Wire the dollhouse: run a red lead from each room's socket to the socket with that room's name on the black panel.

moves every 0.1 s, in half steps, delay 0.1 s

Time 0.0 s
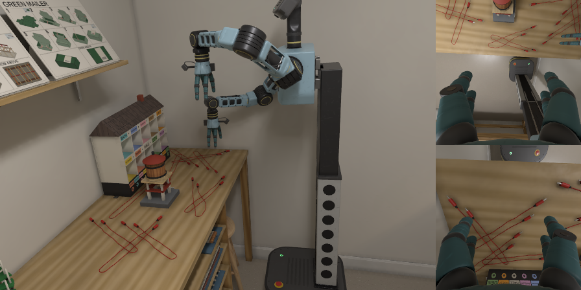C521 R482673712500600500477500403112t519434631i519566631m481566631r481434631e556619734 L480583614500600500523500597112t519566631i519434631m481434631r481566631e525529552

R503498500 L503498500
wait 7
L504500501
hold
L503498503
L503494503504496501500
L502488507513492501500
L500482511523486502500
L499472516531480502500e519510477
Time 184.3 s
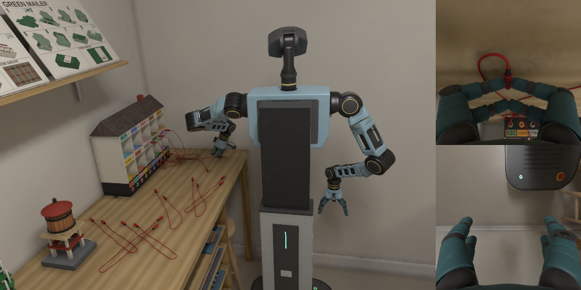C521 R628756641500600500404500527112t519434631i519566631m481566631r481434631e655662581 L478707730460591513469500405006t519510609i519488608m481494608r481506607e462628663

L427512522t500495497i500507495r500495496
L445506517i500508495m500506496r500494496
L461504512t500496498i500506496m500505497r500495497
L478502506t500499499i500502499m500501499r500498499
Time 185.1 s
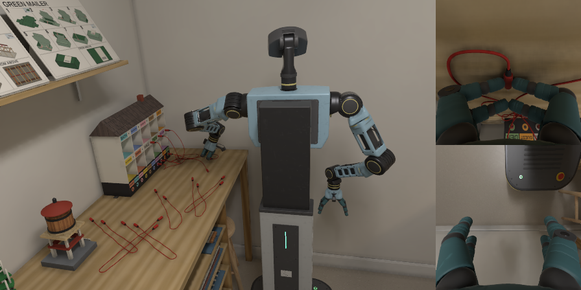C521 R628756641500600500404500527112t519434631i519566631m481566631r481434631e655662581 L465710734460591513468500405009t519512608i519487608m481492608r481508608e460627662

Lt500512500i500491501m500488501r500511501
Lt500511501m500490501r500509501
Lt500507501i500497501
Li500498501
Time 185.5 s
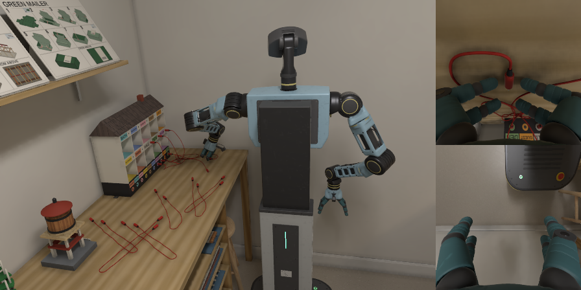C521 R628756641500600500404500527112t519434631i519566631m481566631r481434631e655662581 L465710734460591513468500405030t519524608i519478608m481481609r481519608e460627662

Lt500501500i500501500m500501499r500499500
Lt500497499i500504498m500504498r500496498
Lt500494498i500508496m500507496r500493496
Lt500493498i500509496m500508496r500492496
Lt500494497i500508496m500507496r500493496
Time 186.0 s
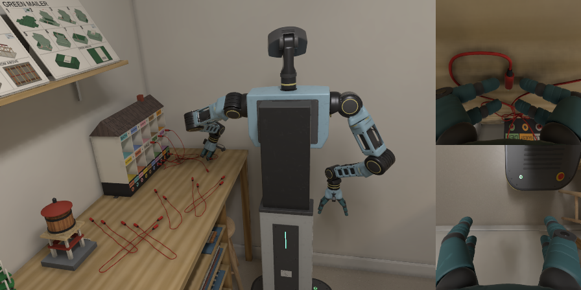C521 R628756641500600500404500527112t519434631i519566631m481566631r481434631e655662581 L465710734460591513468500405022t518521607i519482606m481484607r481516606e460627662

Lt500501502i500495503m500494503r500506503
hold
hold
Lt500502501
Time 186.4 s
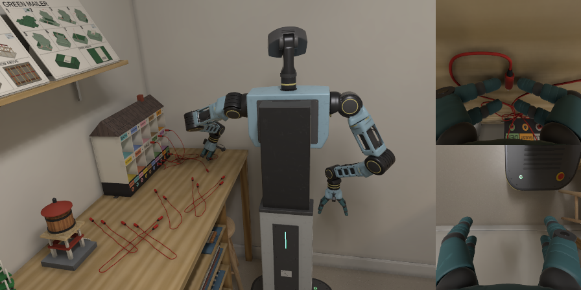C521 R628756641500600500404500527112t519434631i519566631m481566631r481434631e655662581 L465710734460591513468500405022t518519608i519481608m481482608r481518608e460627662

Lt500502501r500502501
hold
L500494497t500502501
L500484497
L500470497
L501454499t500499500
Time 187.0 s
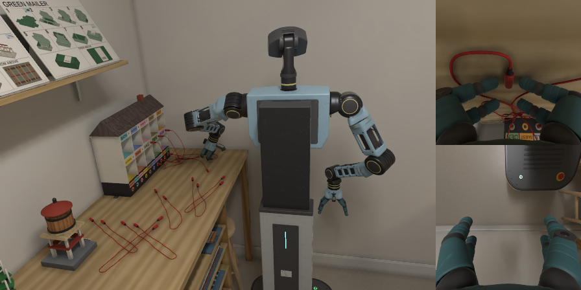C521 R628756641500600500404500527112t519434631i519566631m481566631r481434631e655662581 L465709734460591513468500405026t518522609i519479609m481479609r481521609e460627662

L504450498502500507500i500501500m500501500r500499500
L510452495506500520500t500497498i500504498m500505498r500495498
L514460494509500531500t500499499i500501499m500501499r500498499
L520464491514500538500t500496498i500505498m500505498r500495498
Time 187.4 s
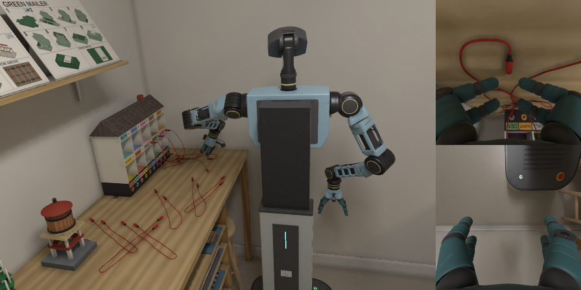C521 R628756641500600500404500527112t519434631i519566631m481566631r481434631e655662581 L465702734457589514468500405025t518521609i519480608m481480609r481520609e458624662

L521470492514500538500t500499500i500501500m500501500r500499500e516508515
L518476492514500535500t500497499i500504498m500505498r500496498
L514484494511500529500t500500501i500500501m500500501r500500501
L510490495508500521500t500497499i500504499m500504499r500496499
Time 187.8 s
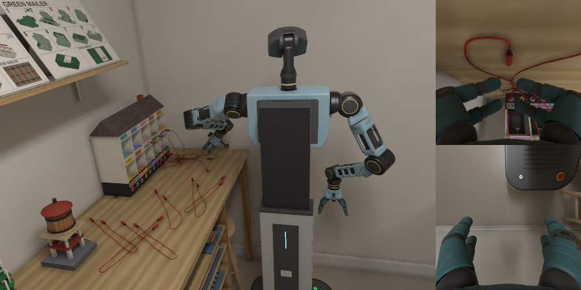C521 R628756641500600500404500527112t519434631i519566631m481566631r481434631e655661581 L467697733440577521468500405019t518518608i519483607m481483607r481517607e460625663

L506494497503500514500t500500501i500500501m500500501r500500501
Lt500497499i500504499m500504499r500496499
Lt500501502i500498502m500497502r500502502
L500500497501500501500
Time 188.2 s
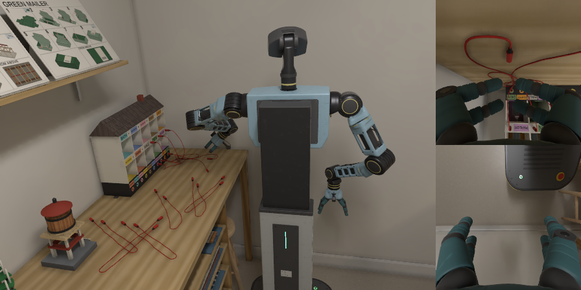C521 R628756641500600500404500527112t519434631i519566631m481566631r481434631e655661581 L468695733432570523468500405015t518517608i519485607m481486607r481515607e462627665

Lt500501501r500503502
hold
L500502497
L501526496
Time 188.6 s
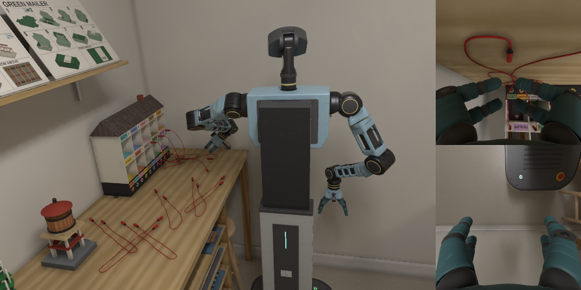C521 R628756641500600500404500527112t519434631i519566631m481566631r481434631e655661581 L468696733432570523468500405017t518517609i519483609m481483609r481516609e462627665

L500552494500502500500
L500564494500504500500
L501558496
L501542496
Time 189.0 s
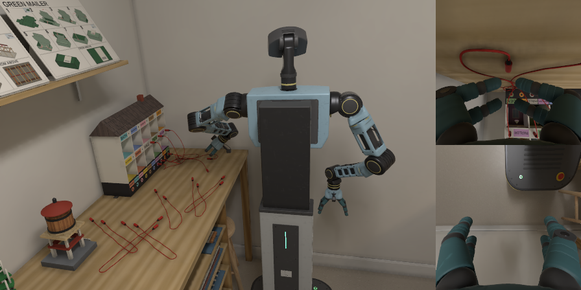C521 R628756641500600500404500527112t519434631i519566631m481566631r481434631e655661581 L468702733432569524467500406017t518517609i519483609m481483609r481517609e464630665

L503526497
L501512499
hold
hold
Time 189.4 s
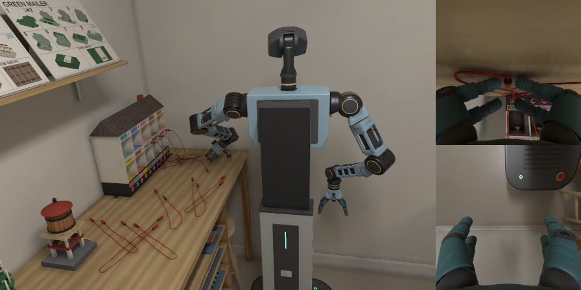C521 R628756641500600500404500527112t519434631i519566631m481566631r481434631e655661581 L468708732432569524466500406017t518517609i519483609m481483609r481517609e466633665

Lt500495500i500505500m500505500r500495500
hold
L500502497m500505500r500495500
L500502497t500496501i500504501m500505500r500495500
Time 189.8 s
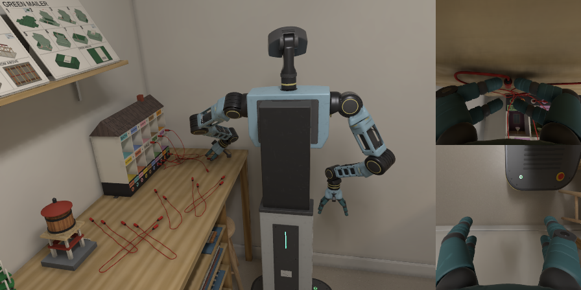C521 R628756640500600500404500527112t519434631i519566631m481566631r481434631e655661581 L468708732432570524466500406012t518514608i519486609m481485609r481514609e466633665

Lt500496501i500504501m500505500r500495500
Lt500496501i500504501m500505500r500495500
Lt500495500i500505500m500505500r500495500
Lt500501500i500499500m500505500r500496500
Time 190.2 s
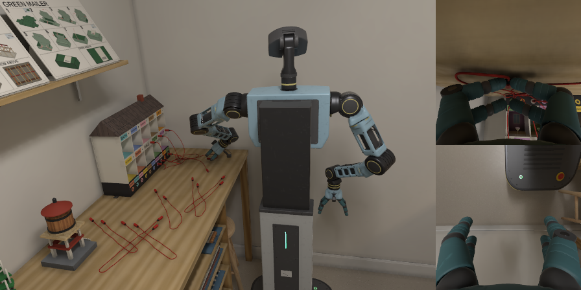C521 R628756640500600500404500527112t519434631i519566631m481566631r481434631e655661581 L469708732433570525466501406003t518509609i519490609m481491609r481509609e466633665

Lt500498499i500503498m500502498r500498498
Lt500498497i500505496m500503496r500497496
L500500497t500497498i500505497m500503496r500496496
L500494497t500496498i500506497m500504497
L500484497r500496497
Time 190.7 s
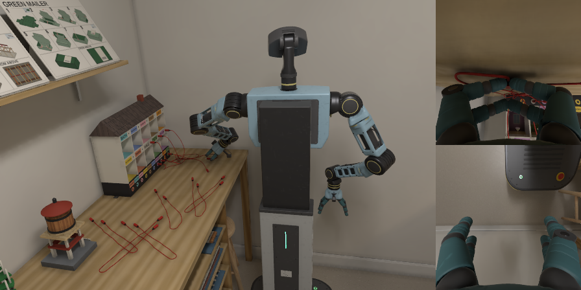C521 R628756641500600500404500527112t519434631i519566631m481566631r481434631e655661581 L468708732433570525466501406002t518509608i519490608m481494608r481506608e466633665

L500470497i500507496m500505497r500495497
L500456497i500506497m500504498r500496498
L500450497t500497498i500505497m500503498r500497498
L501450499
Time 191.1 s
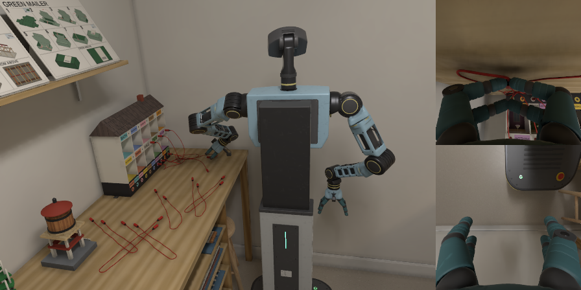C521 R628756641500600500404500527112t519434631i519566631m481566631r481434631e655661581 L468704732433570525466500406002t518509609i519490609m481494608r481506608e464631665

L500466500
L501482499
hold
hold
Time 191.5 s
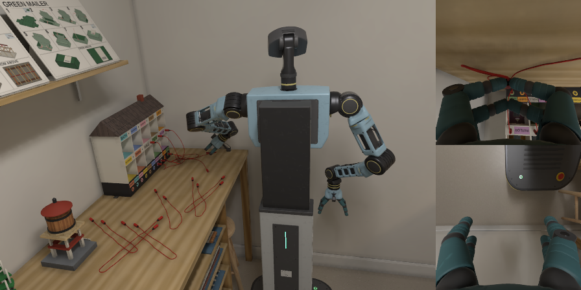C521 R628756641500600500404500527112t519434631i519566631m481566631r481434631e655661581 L468698732433570525466500406002t519509609i519490609m481494608r481506608e462628664

L500498497
hold
L494488495500500503500t500495496i500508494m500505496r500495496
L487472488502498507500t500493495i500511492m500508494r500491494
L471448478503496511500r500491493
L457428467505492513500m500508494
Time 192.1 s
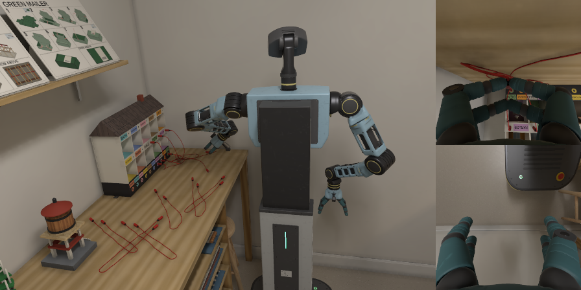C521 R628756641500600500404500527112t519434631i519566631m481566631r481434631e655661581 L467696731431568524467500406002t519509609i519490609m481494608r481505608e462628664

L445422462505492515500t500492494i500512491m500509493r500491493
L444426461505492515500t500491493i500514488m500511491r500489491
L449444466505492515500t500490491i500516486m500513489r500488489
L460462473505492513500t500489491r500487489
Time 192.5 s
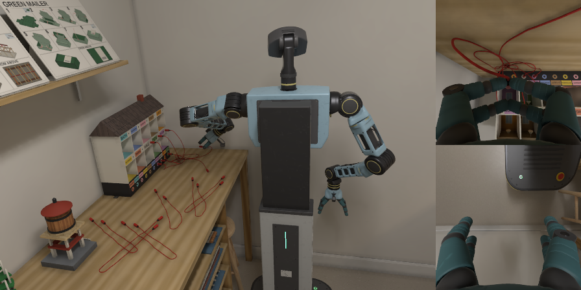C521 R628756640500600500404500527112t519434631i519566631m481566631r481434631e655661581 L458684726425562523470500405002t519508609i519491609m481494607r481505608e455621659

L471480481502494510500i500517485m500513488r500487488
Lt500490492i500516487m500512490r500488490
L494496495500498503500t500492495i500512491m500508494r500492494
Lt500493495i500511491
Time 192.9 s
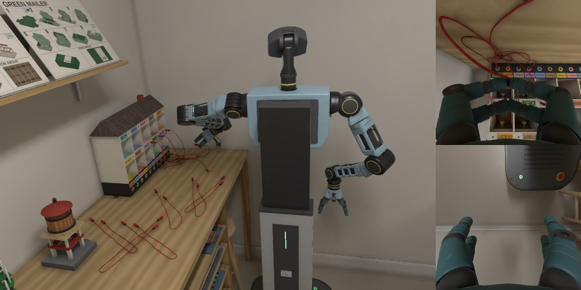C521 R628756641500600500404500527112t519434631i519566631m481566631r481434631e655661581 L454680723421558522473500404002t519508609i519491609m481495607r481505608e453617657

hold
hold
L494532500498502493500
L486562503495504485500
L472586506495504479500
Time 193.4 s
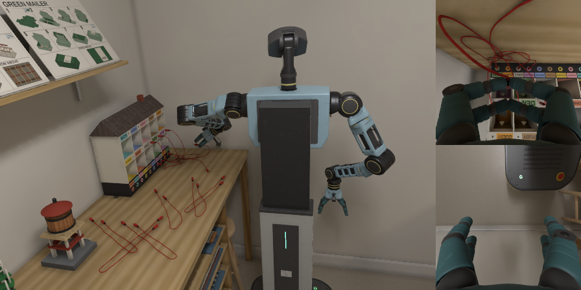C521 R628756641500600500404500527112t519434631i519566631m481566631r481434631e655661581 L454681723421558522473500404002t519508609i519490609m481494608r481505608e453618657

L461586510494504478500t500491493i500513489m500510491r500490491
L444574513497504480500t500490492i500515487m500512490r500488490
L428560518497504483500t500489490i500517484m500514487r500486487
L414540521t500487489i500519482m500515485r500485485
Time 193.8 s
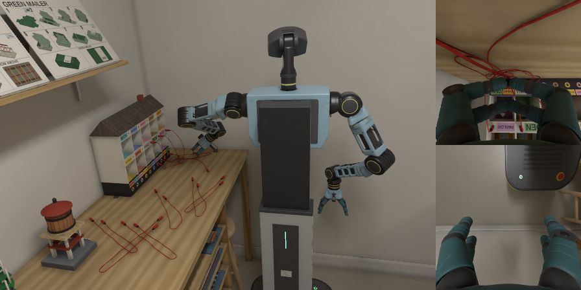C521 R628756641500600500404500527112t519434631i519566631m481566631r481434631e655661581 L448695725429567521471500404002t519508609i519490609m481495608r481505608e453620656

L409522524498502493500t500486488i500520480m500517484r500483483
L405510525t500486487i500521479m500517483r500483482
L402502525e502492504
L402500525
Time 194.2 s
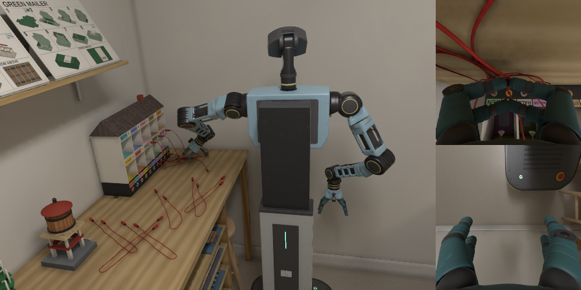C521 R628756641500600500404500527112t519434631i519566631m481566631r481434631e655661581 L433701729433571521471500404002t519508609i519491609m481495607r481504607e453620656

L403498527
L414498524
L428496518
L448496511
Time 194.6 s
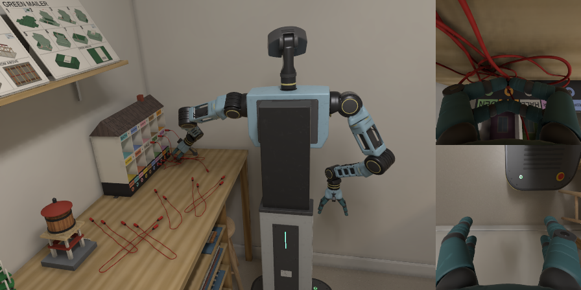C521 R628756641500600500404500527112t519434631i519566631m481566631r481434631e655661581 L417702733433571521470500404002t519508609i519491609m481495607r481504607e454621658

L465496508
L480496503
Lt500488490i500518484m500514487r500486487
L499498499t500490492i500515488m500511491r500489491
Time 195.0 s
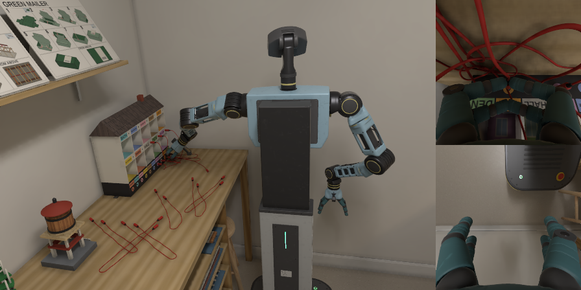C521 R628756641500600500404500527112t519434631i519566631m481566631r481434631e655661581 L410702735433571521470500405002t519508609i519491609m481495607r481504607e456622659

Lt500493494i500511491m500508494r500492494
hold
hold
L499498499
L496496499
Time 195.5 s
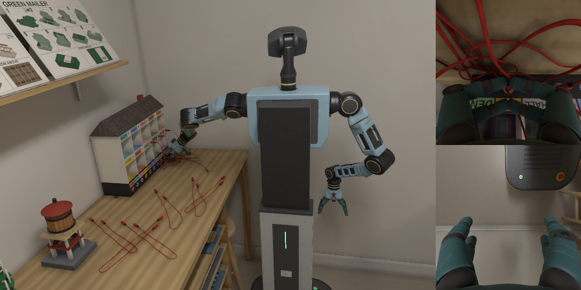C521 R628756641500600500404500527112t519434631i519566631m481566631r481434631e655661581 L409702735433571521470500405002t519508609i519490609m481494608r481505608e456622659

L492496500
L490496502
L487498502
L486498503
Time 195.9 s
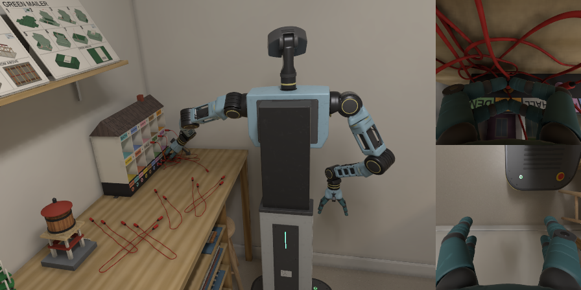C521 R628756641500600500404500527112t519434631i519566631m481566631r481434631e655661581 L408702736433571521470500405002t519508609i519490609m481494608r481505608e456623660

L484498502
L486498500
L487498499t500491493i500514489m500510491r500490491
Lt500490492i500515487m500512489r500488489
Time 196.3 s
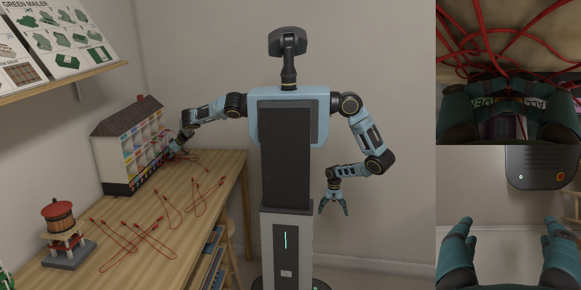C521 R628756640500600500404500527112t519434631i519566631m481566631r481434631e655661581 L406702736433571521470500405002t519508609i519490609m481494608r481505608e457624660

Lt500489491i500517485m500514487r500486487
Lt500487490i500519483m500515486r500485485
Lt500486488i500520480m500517483r500483483
Lt500486487i500521479r500483482
L494498497502500507500t500484485i500523475m500519479r500481479
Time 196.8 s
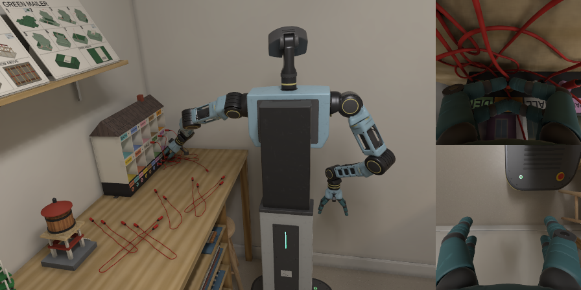C521 R628756640500600500404500527112t519434631i519566631m481566631r481434631e655661581 L406702737433571521470500405002t519508609i519490609m481495607r481504607e457624661

L494496497506500517500r500480478
L494496497508500527500i500523474m500520478
L494494497509500531500
L491496497509500528500
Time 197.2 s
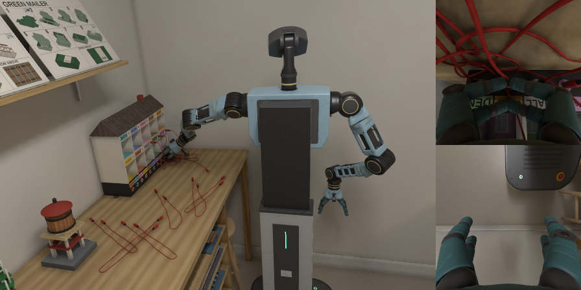C521 R628756641500600500404500527112t519434631i519566631m481566631r481434631e655661581 L406701737427564523470500405002t519508608i519490609m481495607r481504607e458624660

L487496499
L482500499
L476500499
L477502498
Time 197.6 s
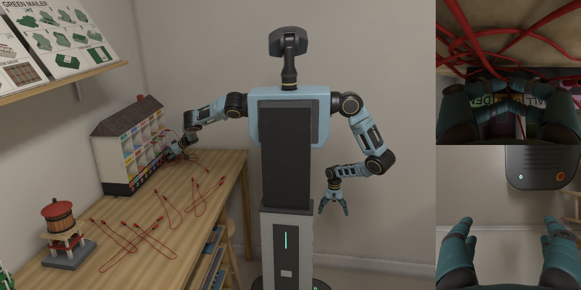C521 R629756640500600500404500527112t519434631i519566631m481566631r481434631e655661581 L405701737421556525470500405002t519508608i519490609m481495607r481504607e459626661

L477502498
L477502498
L477500498
L477498498
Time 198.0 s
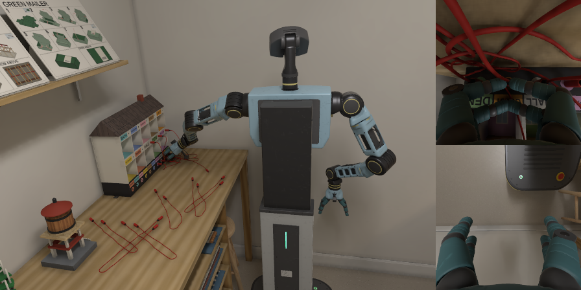C521 R629756640500600500404500527112t519434631i519566631m481566631r481434631e655661581 L405701737422557526469501405002t519508608i519490609m481495607r481504607e459627661

hold
hold
hold
L491496497
L501494499i500523475m500519479
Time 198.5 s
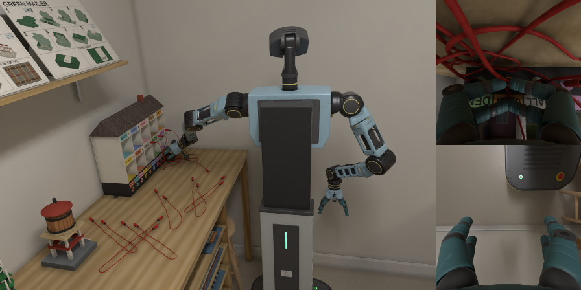C521 R629756640500600500404500527112t519434631i519566631m481566631r481434631e655661581 L404701737422557525469501405002t519508608i519490609m481495607r481504607e459627661

L504494498t500489490i500518483m500514486r500487486
Lt500500497i500505494m500500497r500500497
Lt500508501i500494500m500489502r500511502
Lt500509501i500492500m500488502r500512502
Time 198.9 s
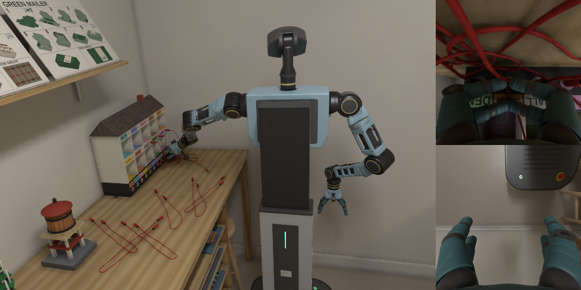C521 R628756641500600500404500527112t519434631i519566631m481566631r481434631e655661581 L404701737421556525470500405002t519509608i519491608m481494607r481506607e458626661

Lt500509502i500490501
Lt500504501i500494501
Li500498500
L506498497
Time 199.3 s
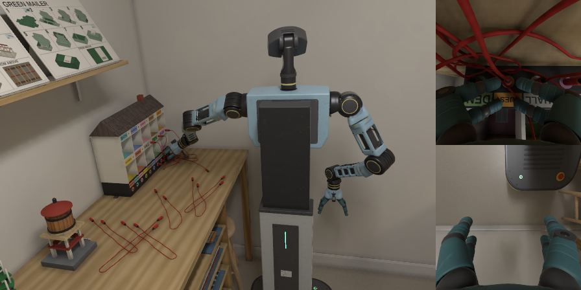C521 R628756641500600500404500527112t519434631i519566631m481566631r481434631e655661581 L405701737421556525470500405019t519518609i519482609m481483609r481516609e458626661

L518488492499498499500t500499500i500501500
L538480486498498496500
L562470478498498493500
L581468472497498492500
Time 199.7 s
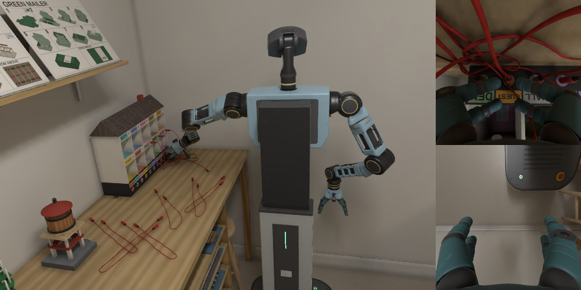C521 R628756641500600500404500527112t519434631i519566631m481566631r481434631e655661581 L408699736422557524471500404018t519517609i519483609m481483609r481517609e457625660

L595472469497498492500
L601478469497496492500
L604486469
L607490469497498494500
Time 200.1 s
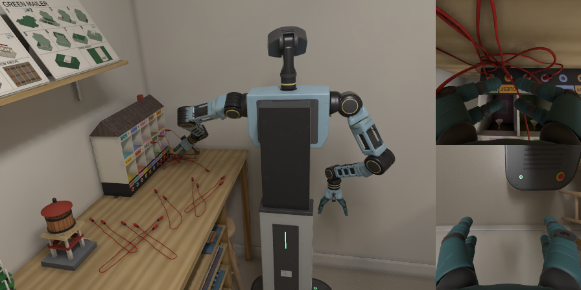C521 R628756640500600500404500527112t519434631i519566631m481566631r481434631e655661581 L424695731424561523472500404018t519517609i519483609m481483609r481517609e453619656

L608492467497498494500
L604492469
L573494475498498496500
L541496486
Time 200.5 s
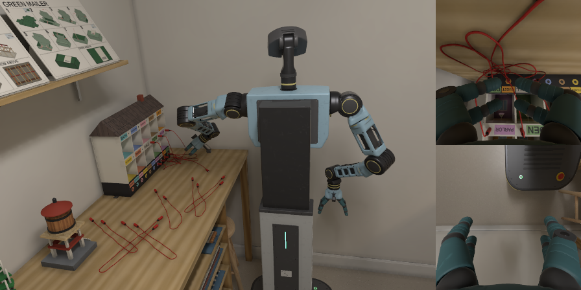C521 R628756641500600500404500527112t519434631i519566631m481566631r481434631e655661581 L441694727426564521472500404017t519517609i519483609m481483609r481517609e453619656

hold
hold
hold
L503494494500492500500t500502500i500498500m500499500r500502500
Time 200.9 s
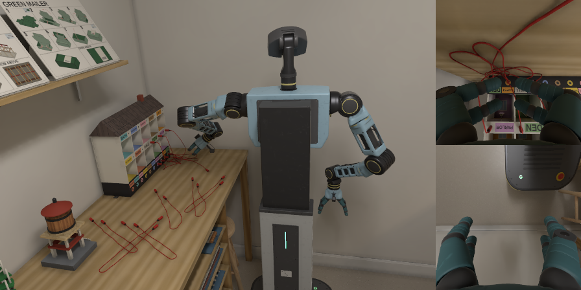C521 R628756641500600500404500527112t519434631i519566631m481566631r481434631e655661581 L444694726426565521473500404017t519517609i519483609m481483609r481517609e453619656

L504490490500482497500
L505484483500470494500
L506480479498462490500m500499500e507498513
L511478474498458484500e505492513
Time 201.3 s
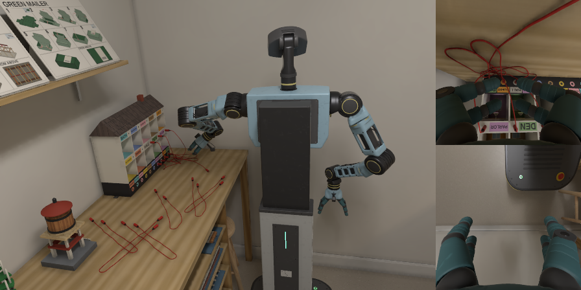C521 R628756641500600500404500527112t519434631i519566631m481566631r481434631e655661581 L444692724426566513483500401021t519519609i519481609m481482609r481518609e453620657

L510478471499458480500
L512480470501458476500
L512482470502458474500
L512484470502458474500
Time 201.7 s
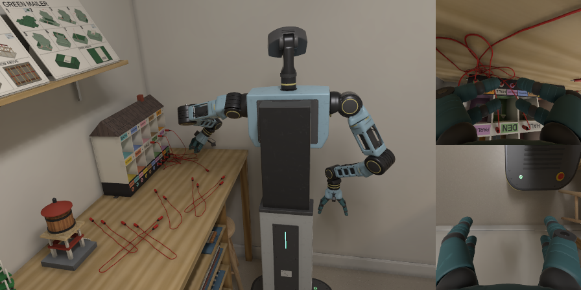C521 R628756641500600500404500527112t519434631i519566631m481566631r481434631e655661581 L446689719433574496507501400021t519519609i519481609m481481609r481519609e453618658

L513486468503460473500
L515486467505460474500
L516488466506460476500
L517488464509458479500
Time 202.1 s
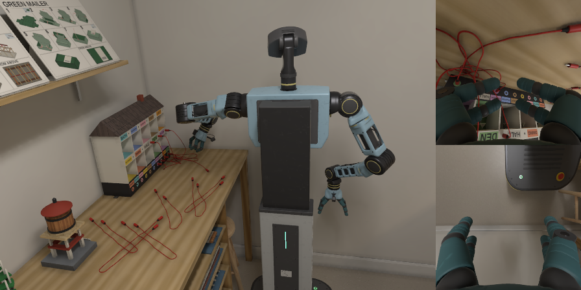C521 R628756641500600500404500527112t519434631i519566631m481566631r481434631e655661581 L448687714447583484530500405021t519519609i519481609m481481609r481519609e452615656

L522490463509456481500
L523490461508454486500
L524492460504452490500
L524494460500452497500
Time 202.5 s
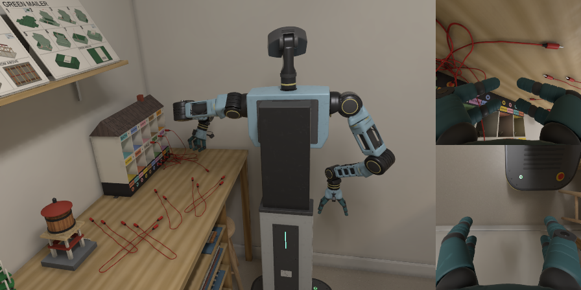C521 R628756641500600500404500527112t519434631i519566631m481566631r481434631e655661581 L452686708461589477553501415021t519519609i519481609m481481609r481519609e449611653

L524494460496452502500
L524498463493454507500
L524500463489456509500
L524502465486456512500
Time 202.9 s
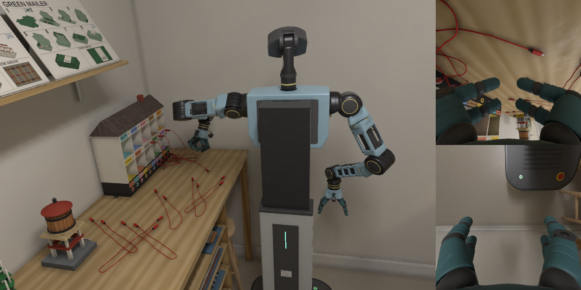C521 R628756641500600500404500527112t519434631i519566631m481566631r481434631e655661581 L456686702468588465574500433021t519519609i519481609m481481609r481519609e449611653

L523504467482458513500
L523506470479458513500
L522510471478458512500
L520514473478458509500
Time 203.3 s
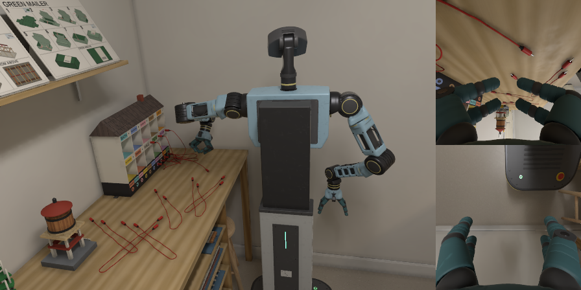C521 R628756641500600500404500527112t519434631i519566631m481566631r481434631e655661581 L460687696473582450588501453021t519519609i519481609m481481609r481519609e451615655

L520518473478458509500
L521522475479458508500
L521528478482458505500
L518530481486460503500
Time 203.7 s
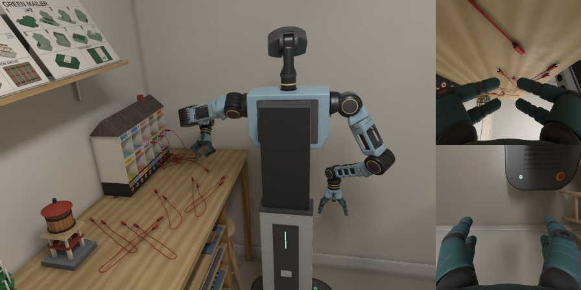C521 R628756641500600500404500527112t519434631i519566631m481566631r481434631e655661581 L463690692483573434597500476021t519519609i519481609m481481609r481519609e455620659

L515530484492464500500
L510524487496472502500
L508520491500478500500
hold
